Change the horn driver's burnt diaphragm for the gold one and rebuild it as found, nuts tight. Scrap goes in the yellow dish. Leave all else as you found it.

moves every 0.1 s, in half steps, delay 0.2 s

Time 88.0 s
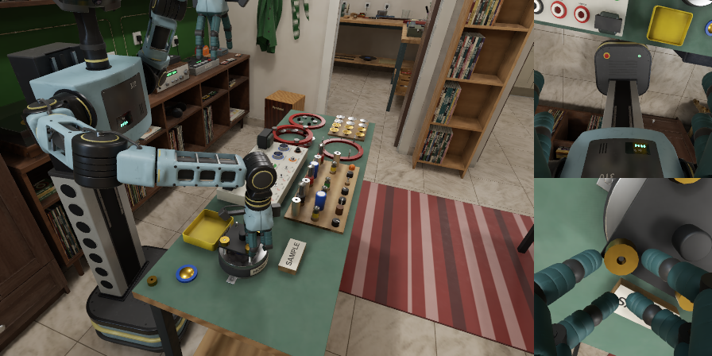C533 R499643389500600500500500600028t519478631i519522631m481513628r481486629e424574376 L467542464500600500482500402112t519566631i519434631m481434631r481566631e424520519

R486498484500632500500t500505500i500496500
R489498493500584500500t500501500i500499500m500501500r500499500
Rt500511495i500482493m500484493r500516493
Rt500521490i500468483m500470483r500530483
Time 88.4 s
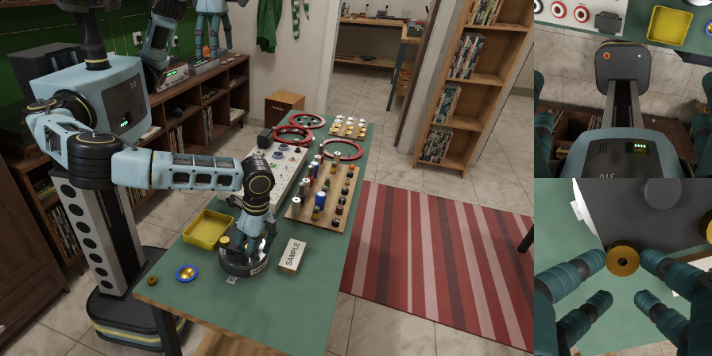C533 R497643385500600500574500567022t519481631i519519631m481516631r481484631e422574374 L467542464500600500482500402112t519566631i519434631m481434631r481566631e424520519

Rt500523489i500465480m500469481r500531481
R499496503i500467482m500479488r500521488
R499496503500492500500t500519491i500471484m500482490r500518490
R505496507500450500500t500518492i500472486m500484491r500516491
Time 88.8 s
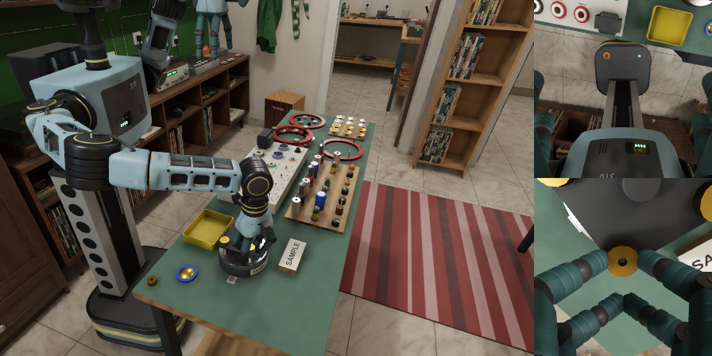C533 R497643385500600500580500560017t519483630i519516630m481505626r481495626e422574374 L467542464500600500482500402112t519566631i519434631m481434631r481566631e424520519

R507496514500402500500t500517493i500474487m500485492r500515492
R510496522500364500500t500516494i500475488m500486493r500514493
R507496525500348500500i500476489m500487493r500513493e514500516
R503496527500344500500t500515494i500477489m500488493r500512493
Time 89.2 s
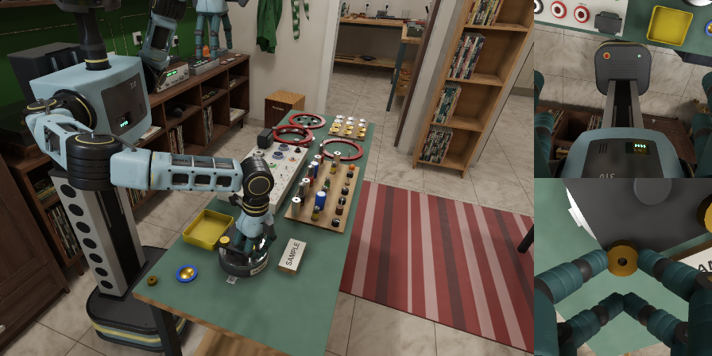C533 R498643386500600500558500582017t519483630i519516630m481506627r481495627e423575375 L467542464500600500482500402112t519566631i519434631m481434631r481566631e424520519

R497496529500344500500t500511496i500483493m500491496r500509496
R490496527500342500500t500504499i500494498m500497499r500503499
R489496523500358500500t500499500i500501500m500501500r500499500
R493498511500440500500t500497500i500503500m500503500r500497500
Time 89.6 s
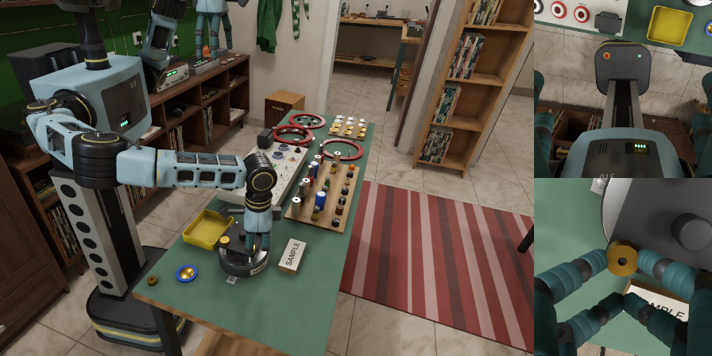C533 R498643390499600500475500597018t519483630i519517630m481506627r481494627e424575376 L467542464500600500482500402112t519566631i519434631m481434631r481566631e424520519

R501498497500538500500t500496500i500504500m500504500r500495500
R505498485500614500500
R505498479500646500500m500508501r500492501
R500498477500656500500m500509502r500491502
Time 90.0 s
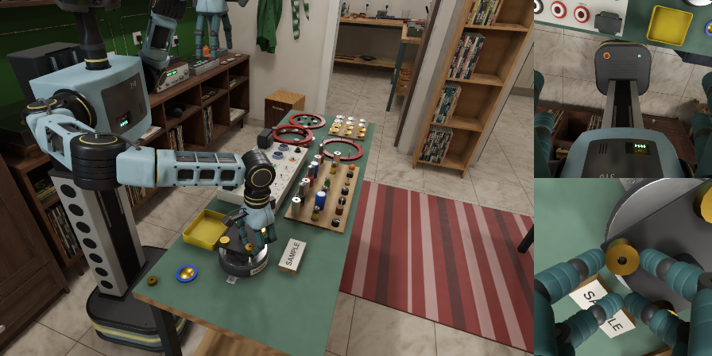C533 R498643391500600500450500586025t519479631i519520631m481509627r481491628e424575376 L467542464500600500482500402112t519566631i519434631m481434631r481566631e424520519

R494498477499658498500t500504500i500496500m500504503r500496503e499492496
R490498478497658499500
R485498482500650500500
R488498489500608500500m500502501r500499501
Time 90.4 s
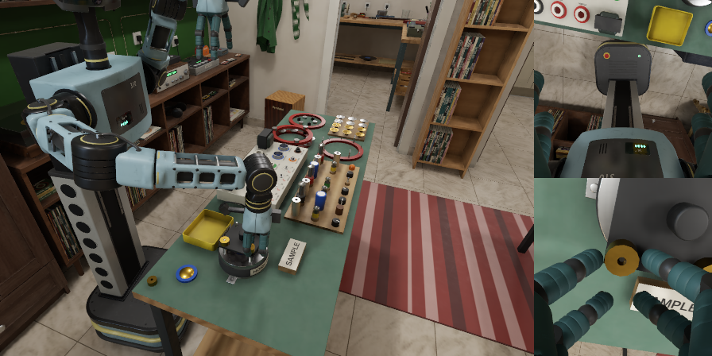C533 R498643387500600500534500594024t519480631i519520631m481516630r481483630e423574375 L467542464500600500482500402112t519566631i519434631m481434631r481566631e424520519

R492498494500560500500t500511496i500483493m500485493r500516493
Rt500522490i500467482m500469482r500531482
Rt500526487i500462476m500465477r500535477
Rt500522489i500466480m500477485r500523485
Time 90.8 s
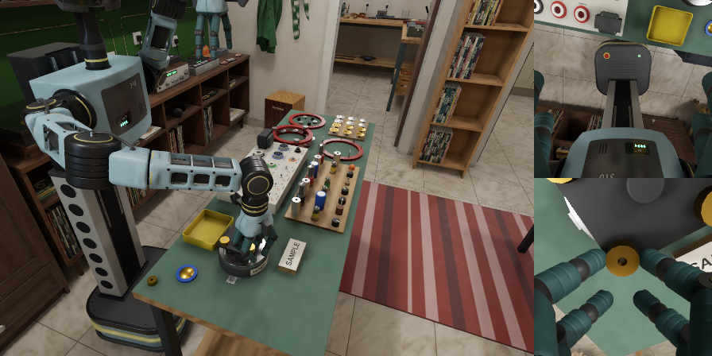C533 R497643385500600500580500560019t519482630i519517630m481509628r481491628e422574374 L467542464500600500482500402112t519566631i519434631m481434631r481566631e424520519

Rt499522490i500467482m500479487r500521487
Rt499520491i500469483m500480488r500520488
R499496503500492500500t500519492i500470485m500482490r500518490
R505496507500450500500i500471485
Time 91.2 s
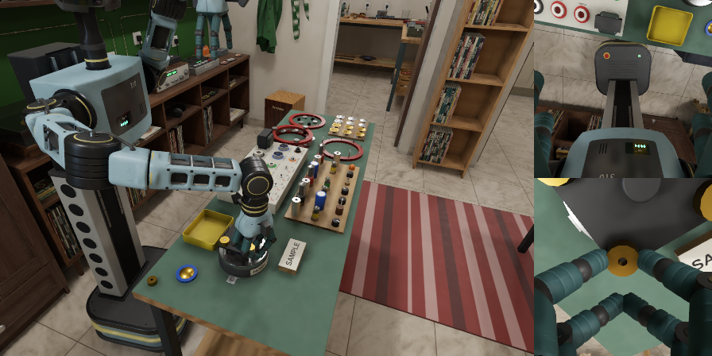C533 R497643385500600500580500560017t519483630i519517630m481505626r481495626e422574374 L467542464500600500482500402112t519566631i519434631m481434631r481566631e424520519

R509496514500402500500t500518493i500472486m500483491r500517491
R510496522500364500500t500517493m500484491r500516491
R507496525500348500500i500473487m500485491r500515491
R503496527500344500500t500516494i500475488m500486492r500514492
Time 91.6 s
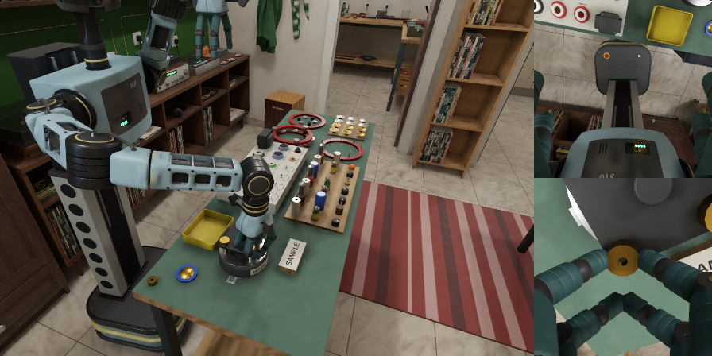C533 R498643386500600500558500582017t519483630i519517630m481505627r481495627e423574375 L467542464500600500482500402112t519566631i519434631m481434631r481566631e424520519

R497496529500342500500t500512496i500481492m500490495r500510495
R491496529500342500500t500504499i500493498m500496498r500504498
R489496523500358500500t500499500i500501500m500501500r500499500e500500500
R493498511500442500500t500497500i500503500m500503500r500497500e503496503
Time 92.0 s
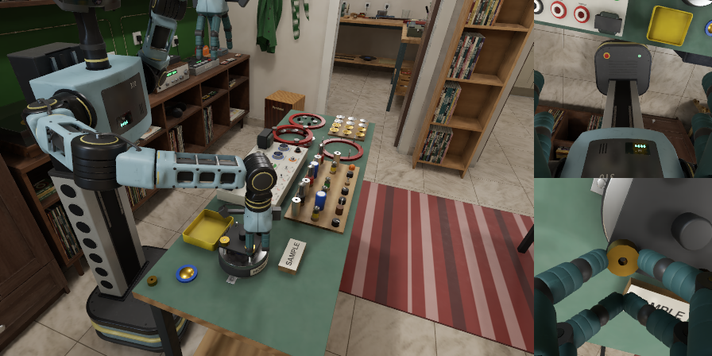C533 R498643390500600500474500597018t519483630i519517630m481506627r481494627e424575375 L467542464500600500482500402112t519566631i519434631m481434631r481566631e424520519

R501498497500538500500t500496500i500504500m500504500r500496500
R506498487500614500500
R505498479500646500500i500501500m500507501r500493501
R500498477500656500500i500501500m500510502r500490502
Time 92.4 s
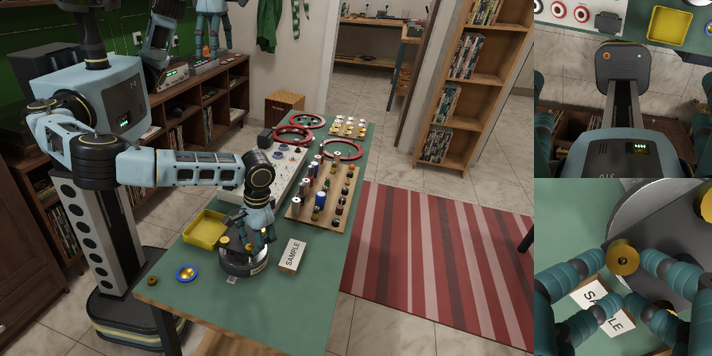C533 R498643391500600500450500586026t519479630i519521631m481509627r481491628e424575376 L467542464500600500482500402112t519566631i519434631m481434631r481566631e424520519

R496498476500656500500t499504500i500496500m500505503r500495503
R490498478500658500500
R485498482500650500500m500499502
R488498489500608500500t500504501i500496501r500501501
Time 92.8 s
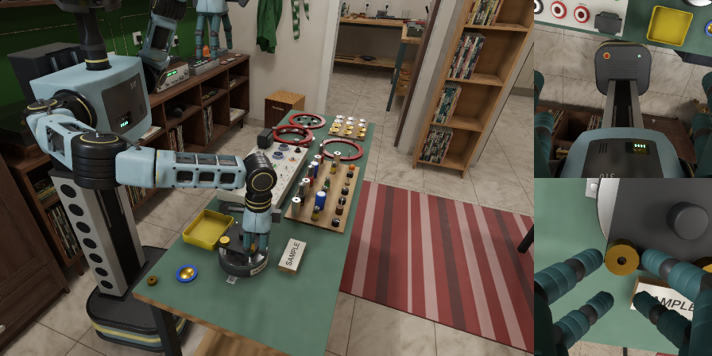C533 R498643387500600501533499594024t519480631i519520631m481517630r481483630e423575375 L467542464500600500482500402112t519566631i519434631m481434631r481566631e424520519

R490498495500560500500t500510497i500485495m500486495r500514495
Rt500520491i500469484m500471484r500529484
Rt500523488i500465479m500469481r500531481
R499498503t500517492i500472485m500484490r500517490
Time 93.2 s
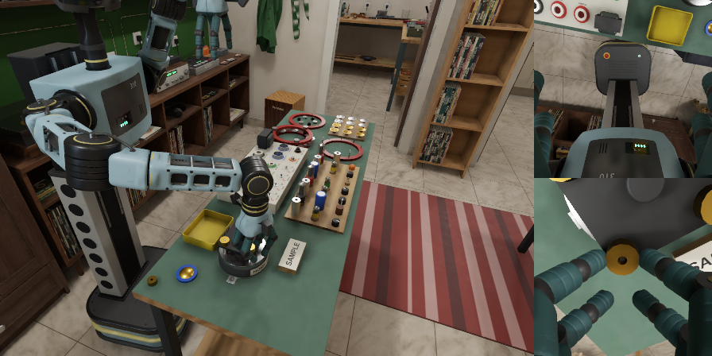C533 R497643385500600501580500561019t518482631i519518631m481509629r481491629e422574373 L467542464500600500482500402112t519566631i519434631m481434631r481566631e424520519

Rt500514494i500476488m500488493r500512493
Rt500512495i500478490m500490495r500510495
R502498506498474501500i500480491m500492496r500509496
R506498511498426501500t501512495r500508496e514500514
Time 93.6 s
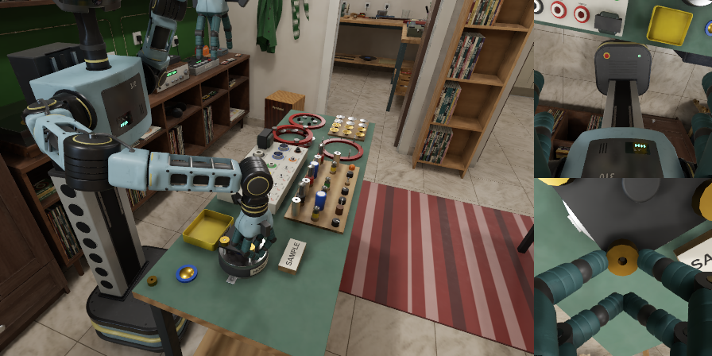C533 R497643385500600501580500560018t518483630i519517631m481505627r481495627e422574373 L467542464500600500482500402112t519566631i519434631m481434631r481566631e424520519

R509498518498382501500i500481491e517502517
R508498523500354500500r500509495e514500516
R505498526500346500500i500480491m500491495r500510495
R499496528500342500500t499513495i500479490m500490494r500511494
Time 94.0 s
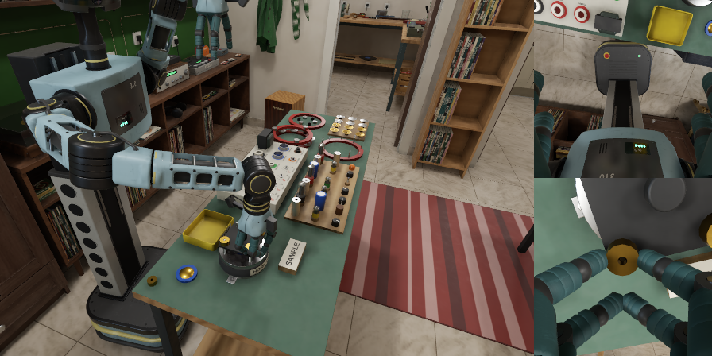C533 R498643387500600500540500592018t519483630i519517630m481506627r481494627e424574375 L467542464500600500482500402112t519566631i519434631m481434631r481566631e424520519

R493496528500342500500t500507498i500489496m500495497r500505497
R488496525500342500500t501500500i500501500m500500501r500499500
R489498517500396500500t500498500i500502500m500502500r500498500
R497498503500490500500t500496500i500504500m500504500r500496500
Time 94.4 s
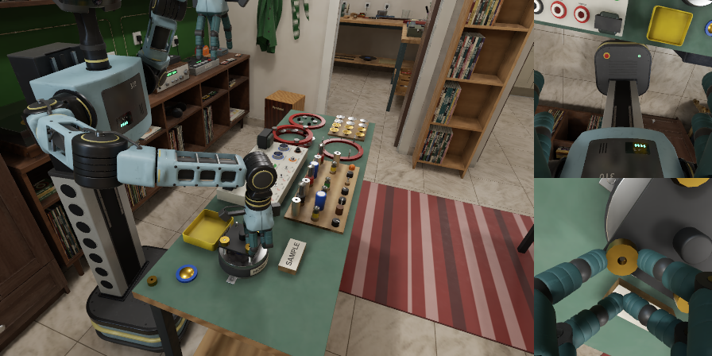C533 R498643391500600500454500589020t519482630i519517631m481506627r481494627e424575376 L467542464500600500482500402112t519566631i519434631m481434631r481566631e424520519

R503498490500580500500i500503500m500504500
R507498483500634500500m500505501r500495501
R503500478500652500500i500502500m500509502r500491502
R498500477500656500500t499500500m500510503r500490503
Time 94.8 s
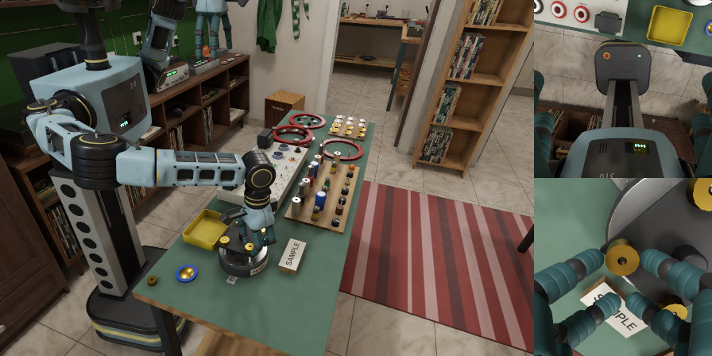C533 R498643390500600500468500595027t519478630i519521631m481511628r481490627e424575376 L467542464500600500482500402112t519566631i519434631m481434631r481566631e424520519

R492498477500658500500t499503501i500496500m500503503r500497503e497490497
R488496479499658498500
R486496486499632498500t500504500
R490498491500584500500t500501500i500499500m500499500r500499500
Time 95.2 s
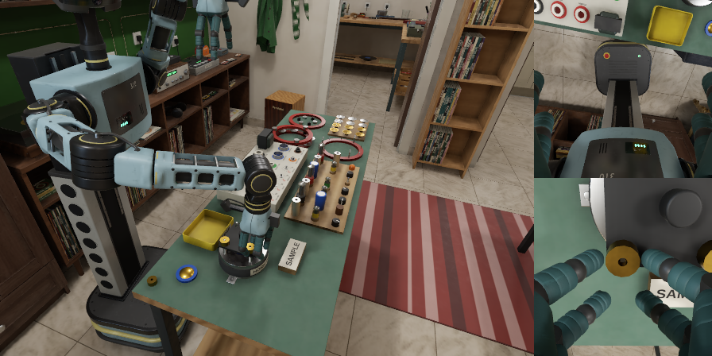C533 R498643386500600501553500585024t518480631i519520631m481517631r481483631e423574375 L467542464500600500482500402112t519566631i519434631m481434631r481566631e424520518

R493498498t500511495i500483493m500484493r500516493
Rt500521490i500469484m500470483r500530483
Rt500523488i500465480m500468480r500532480
Rt500520490i500468482m500479487r500521487
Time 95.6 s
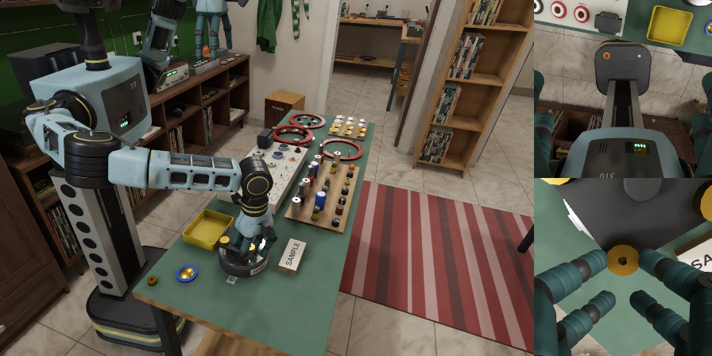C533 R497643385500600501580500560017t518483630i519517630m481505627r481494627e422573374 L467542464500600500482500402112t519566631i519434631m481434631r481566631e425520518

R499496504500492500500t500519492i500470484m500481489r500519489
R505496509500450500500i500471485m500482490r500518490
R509496514498402501500t500518493m500483490
R510496522498364501500t500517493i500472486m500483490r500517491
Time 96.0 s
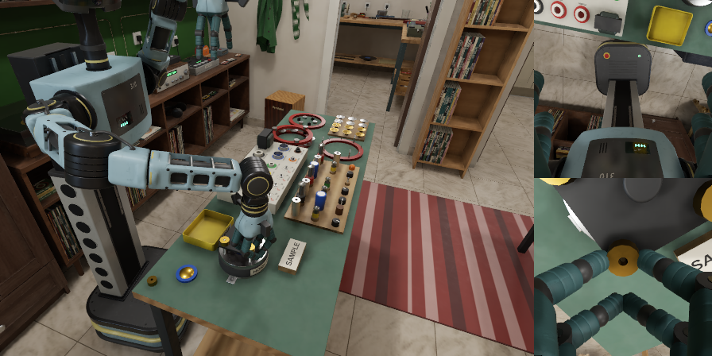C533 R497643385500600501576500565017t518484630i519517630m481505627r481495627e422573374 L467542464500600500482500402112t519566631i519434631m481434631r481566631e424520518

R507496525500348500500i500474487m500484491r500516491
R501496527500344500500t500516494i500475488m500486492r500514492
R497496527500344500500t500512496i500481493m500490495r500511495
R490496527500344500500t500504499i500493498m500496498r500504498
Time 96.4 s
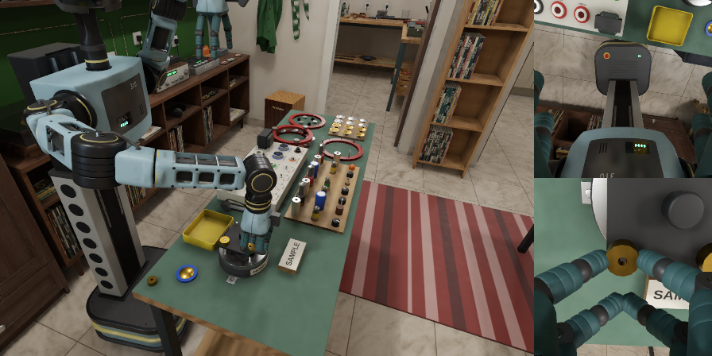C533 R499643388500600500507500600017t519483630i519517630m481505627r481494627e424575376 L467542464500600500482500402112t519566631i519434631m481434631r481566631e424520518

R487498524500358500500t500499500i500501500m500501500r500499500
R493500511500440500500t500497500i500503500m500503500r500497500
R501500497500536500500t500496500i500504500m500504500r500496500e505494507
R507498485500614500500
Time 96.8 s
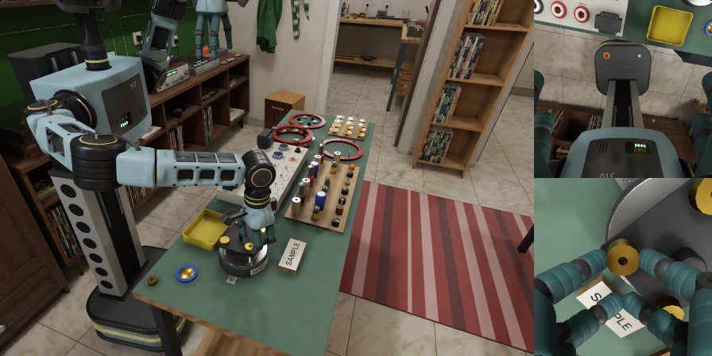C533 R497643392500600500436500577022t519481630i519519631m481507628r481492627e424575375 L467542464500600500482500402112t519566631i519434631m481434631r481566631e424520518

R505498479500646500500i500501500m500508501r500492501
R500498477500656500500i500501500m500510502r500490502
R494498477500658500500t500503500i500496500m500505503r500496503
R490498478500658500500t500503501m500501503r500499503
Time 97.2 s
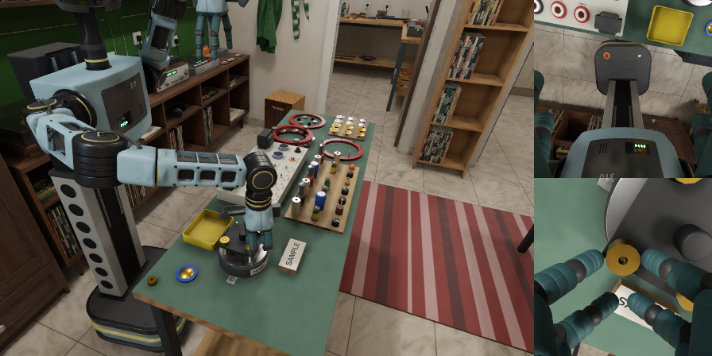C533 R499643389500600500500500600027t519478630i519521631m481514628r481485628e424574376 L467542464500600500482500402112t519566631i519434631m481434631r481566631e424520519

R487498481500650500500t500503501m500499502r500501502
R488498489500608500500i500499501
R492498494498560501500t500511496i500483494m500485494r500515494
R496498499t500521490i500468483m500471483r500530483
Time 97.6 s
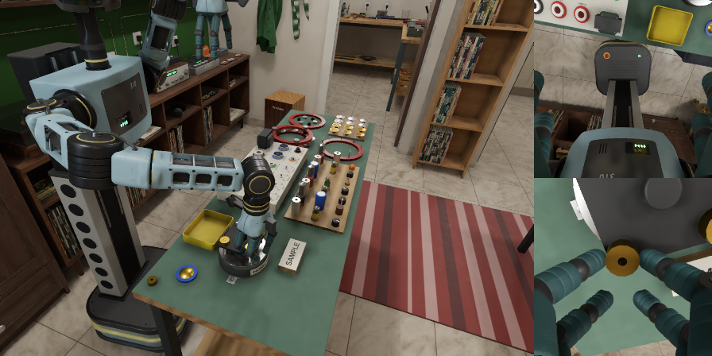C533 R497643385500600501574500567022t519481631i519519631m481516631r481484631e422574374 L467542464500600500482500402112t519566631i519434631m481434631r481566631e424520519

Rt500522489i500466481m500471482r500530482
Rt500517492i500472485m500484490r500516490
Rt500514494i500476488m500488493r500512493
R502496506499474498500t500512495i500478490m500490495r500510495
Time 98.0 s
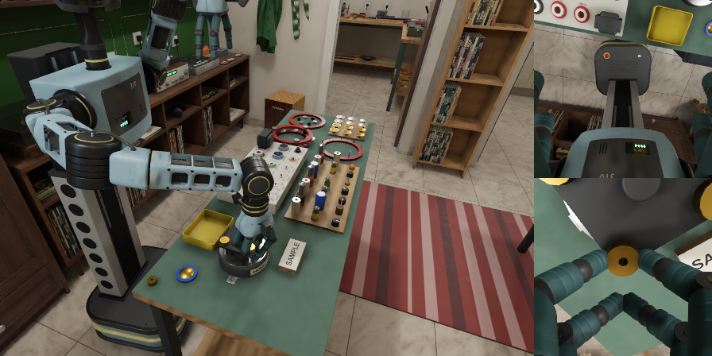C533 R497643385499600500580500560017t519484630i519517631m481505627r481495627e422574374 L467542464500600500482500402112t519566631i519434631m481434631r481566631e424520519

R506498511500426500500t500511495i500479490m500491495r500509495
R509498518500382500500
R508498523500354500500t500512495m500490495r500510495
R505498526500346500500t500514495i500477489m500488494r500512494
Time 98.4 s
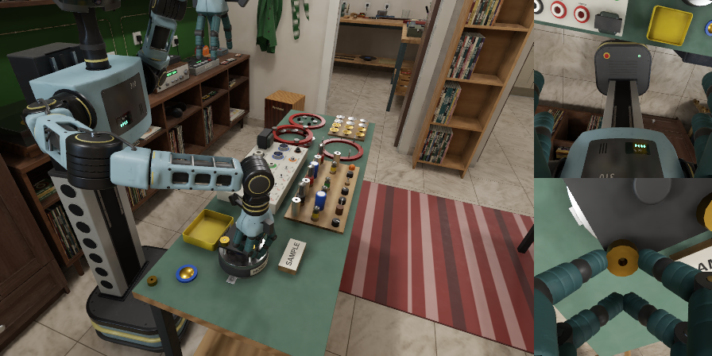C533 R498643386500600500558500582018t519483630i519517631m481506627r481494627e423574375 L467542464500600500482500402112t519566631i519434631m481434631r481566631e424520519

R499498528500342500500t500515494i500475487m500486492r500514492
R493498528500342500500t500508498i500487495m500493497r500507497e504498505
R488498525500342500500t500499500i500501500m500501500r500499500
R491496518500392500500t500498500i500502500m500502500r500498500
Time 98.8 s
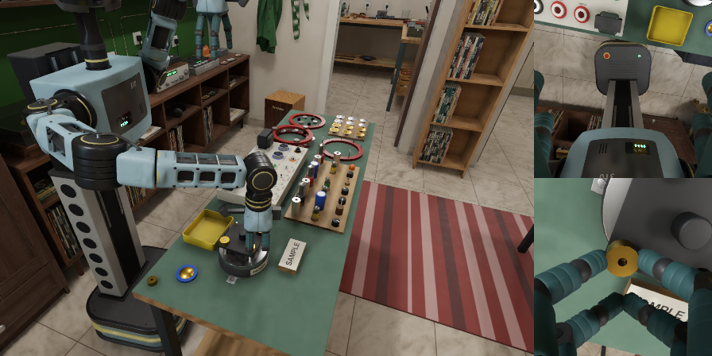C533 R498643390500600500474500597018t519483630i519517630m481506627r481494627e424575376 L467542464500600500482500402112t519566631i519434631m481434631r481566631e424520519

R498498505500478500500t500496500i500504500m500504500r500496500
R504496492500562500500
R505498485500612500500
R504498482500628500500t500500501i500502500m500509502r500491502
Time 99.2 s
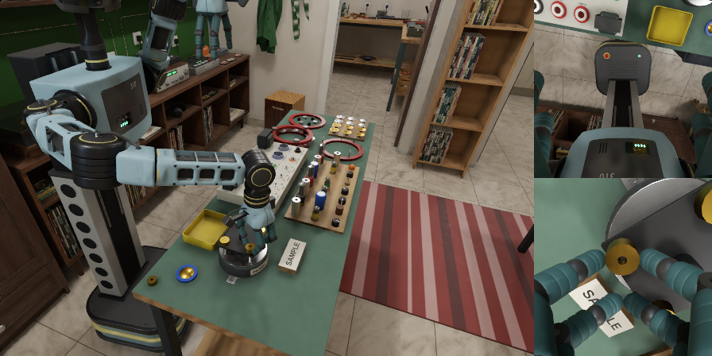C533 R498643391500600500445500584026t519479630i519520631m481509627r481491627e424575376 L467542464500600500482500402112t519566631i519434631m481434631r481566631e424520518

R500498481500632500500t500500501m500510503r500489503
R498498482500632500500t500503501i500496501m500504504r500496504
R493498481500634500500t500504500i500496500r500500502
R493498486499610498500t500505500i500495500m500498501
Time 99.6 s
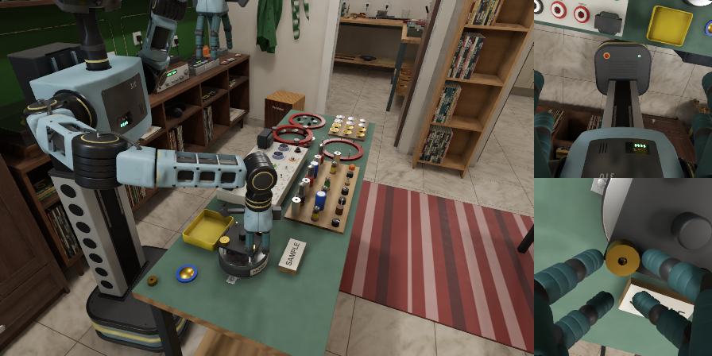C533 R499643388500600500515500599026t519479631i519521631m481517630r481482630e424575376 L467542464500600500482500402112t519566631i519434631m481434631r481566631e424520518

R493498492499570498500t500505499i500493498m500494498r500506498
Rt500514495i500478491m500480491r500520491
R496498501500510500500t500521490i500467483m500471483r500529483
Rt500518491i500472485m500479488r500521488
